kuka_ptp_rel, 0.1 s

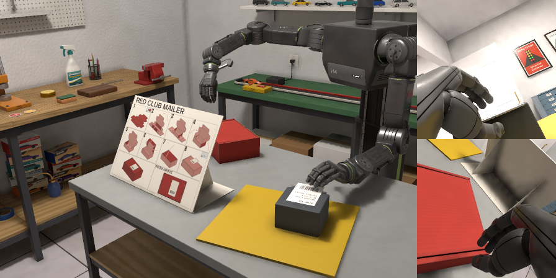R joints 102 69 -113 90 119 -47 -30, 537 -327 172, -8 9 -99, 76 66 0, 12, tips 13 27 105, 18 52 105, 3 52 105, -10 53 102, -23 54 92. L joints 5 6 19 88 127 -11 -108, 602 364 89, 90 1 -43, -41 -28 -87, 28, tips 13 -19 104, 17 -59 105, 4 -60 105, -10 -60 102, -23 -62 92. Torso joints 767. Base. Camera 1342 1177 645, -43 -83 -36, -88 47 -4

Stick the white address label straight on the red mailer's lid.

R: GRIP(12.3)
L: PTP_REL {A1 0.11, A2 -0.03, A3 0.07, A4 -0.17, A5 -0.02, A6 -0.11, A7 -0.06}
L: GRIP(23.1)
L: SET_thumb({thumb_x 0.0, thumb_y -2.1, thumb_z 0.0})
L: SET_index({index_x 0.0, index_y 2.6, index_z 0.0})
L: SET_middle({middle_x 0.0, middle_y 2.0, middle_z 0.0})
L: SET_ring({ring_x 0.0, ring_y 3.0, ring_z 0.0})
L: SET_little({little_x 0.0, little_y 2.4, little_z 0.0})
